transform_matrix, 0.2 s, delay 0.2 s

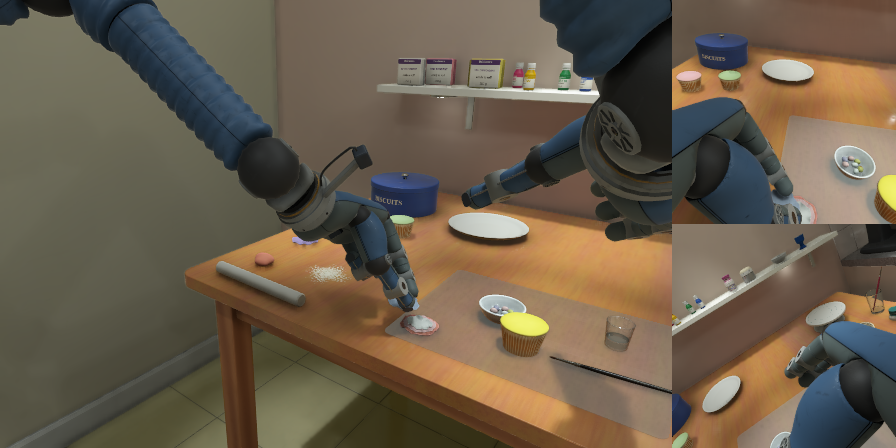R 681 -485 270, 47 69 -54, 80 -59 -6, 154, tips 26 -17 196, 37 167 199, 7 168 200, -22 168 194. L 721 -280 62, 18 -53 -83, -92 -39 5, 5, tips 27 -50 198, 30 -92 200, 11 -70 110, -18 -66 98. Camera 88 -616 421, 75 57 -33, 61 -80 1
right matrix: 0.363 0.802 0.474 0.681 0.408 -0.594 0.693 -0.485 0.838 -0.058 -0.543 0.270; gripper: 0.154; thumb: 0.026 -0.017 0.196; index: 0.037 0.167 0.199; middle: 0.007 0.168 0.200; ring: -0.022 0.168 0.194
left matrix: 0.348 -0.919 0.183 0.721 -0.751 -0.390 -0.532 -0.280 0.561 0.048 -0.827 0.062; gripper: 0.005; thumb: 0.027 -0.050 0.198; index: 0.030 -0.092 0.200; middle: 0.011 -0.070 0.110; ring: -0.018 -0.066 0.098

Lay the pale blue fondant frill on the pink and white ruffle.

right matrix: 0.360 0.803 0.474 0.681 0.408 -0.593 0.694 -0.485 0.839 -0.057 -0.541 0.270
left matrix: 0.344 -0.920 0.191 0.729 -0.744 -0.391 -0.542 -0.299 0.573 0.044 -0.819 0.036; gripper: 0.001; thumb: 0.027 -0.053 0.197; index: 0.030 -0.090 0.199; ring: -0.018 -0.066 0.097
